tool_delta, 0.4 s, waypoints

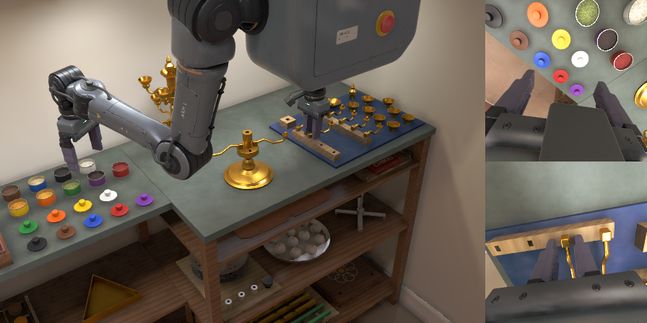R 192 848 1419, -1 100 -3, -60 2 80, 27. L -436 728 1134, 0 100 0, 36 0 93, 94. Base. Camera 898, -2 56 83, 100 3 0

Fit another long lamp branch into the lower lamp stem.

R500502500501501500473 L500499501 B500500500
